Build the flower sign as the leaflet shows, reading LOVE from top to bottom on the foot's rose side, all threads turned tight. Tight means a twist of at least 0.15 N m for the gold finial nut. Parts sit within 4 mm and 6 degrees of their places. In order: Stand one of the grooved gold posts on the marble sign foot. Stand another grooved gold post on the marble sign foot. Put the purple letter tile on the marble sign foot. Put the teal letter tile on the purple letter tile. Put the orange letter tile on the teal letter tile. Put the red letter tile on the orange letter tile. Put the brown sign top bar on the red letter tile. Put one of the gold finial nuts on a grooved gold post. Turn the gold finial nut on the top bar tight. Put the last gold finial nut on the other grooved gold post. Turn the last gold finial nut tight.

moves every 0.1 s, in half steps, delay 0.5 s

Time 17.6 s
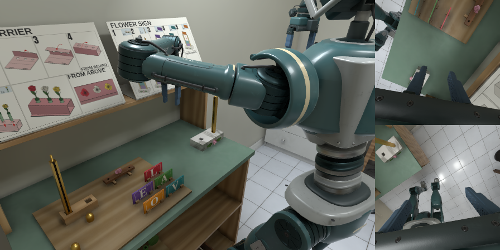C528 R612545493499600501589501545110e685504481 L484589459500600501409500541044e471532388

L422498419499416502500
L420498418499416502500
L423500417500416500500
L423500417500418500500
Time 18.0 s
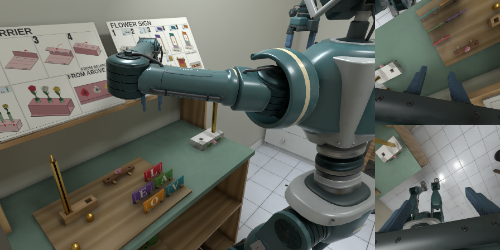C528 R612545493499600501589501545110e685504481 L470589445500600500401500488044e470536370

L423500417499416502500
L424498420499416502500
L422500419499416502500
L423500417500416500500
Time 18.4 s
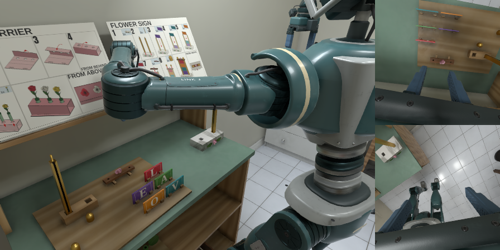C528 R612545493499600501589501545110e685504481 L453589428500600500426500433044e471540355

L423500417500418500500
L423498417499418502500
L425498421499420502500
L430500425499424502500
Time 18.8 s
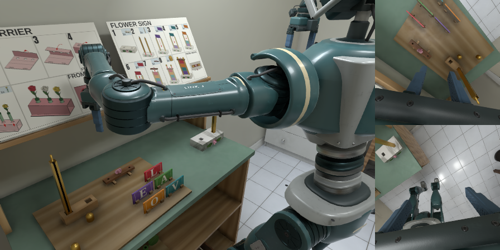C528 R612545493499600501589501545110e685504481 L435589409500600500485500401044e474543347

L445506443501440503500
L464516466499462502500
L483518486499484502500
L495512497
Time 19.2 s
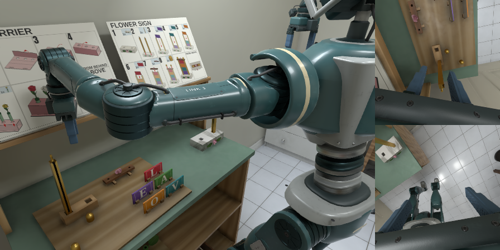C528 R612545493499600501589500545110e685504481 L419589391501600500544500410044e475544344

hold
hold
hold
L499512502500498500500
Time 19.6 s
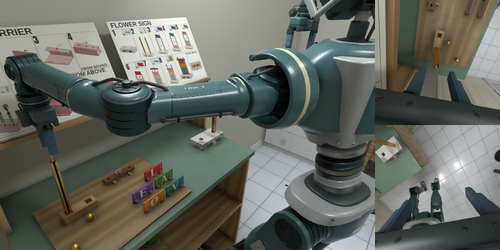C528 R612545493499600501589500545110e685504481 L409590381500600500573500432044e474543346

L500526504
L500542504503498499500
L500550504
L500554500
L500552500
